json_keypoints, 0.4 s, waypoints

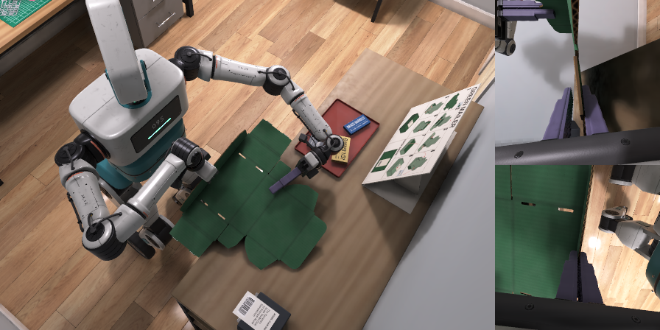R 325 10 129, -1 26 -97, -100 2 1, 3. L 512 125 81, -28 -94 -20, -18 25 -95, 17. Base. Camera 795 -418 1348, -28 39 -88, 79 62 2
{"right": {"points": [325.7, -21.1, 245.3, 335.9, 9.9, 129.3, 313.3, 10.3, 129.6]}, "left": {"points": [544.7, 238.1, 104.6, 508.4, 129.8, 63.5, 514.8, 120.6, 98.4]}, "base": [0.0, 0.0, 0.000]}

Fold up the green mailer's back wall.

{"right": {"points": [326.9, -20.5, 244.7, 335.9, 9.8, 128.5, 315.5, 10.2, 128.8]}, "left": {"points": [546.5, 237.4, 108.9, 512.3, 127.3, 74.0, 514.9, 122.2, 93.5]}}
